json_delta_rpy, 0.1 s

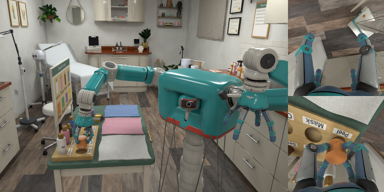R 602 -232 901, 16 -4 -99, 85 51 12, 47, tips 0 -29 123, 29 0 123, 0 31 123, -31 0 123. L 374 444 1135, 0 -1 -100, 0 -100 1, 126, tips 0 73 123, 73 0 123, 0 -73 123, -73 0 123. Base. Camera 1033 704 1426, -64 -72 -29, -75 66 2

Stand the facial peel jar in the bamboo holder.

{"right": {"position": {"x": 1.1, "y": 0.7, "z": -4.9}, "rotation": {"roll": 0.0, "pitch": -0.2, "yaw": 0.2}, "grip": 0.25}}
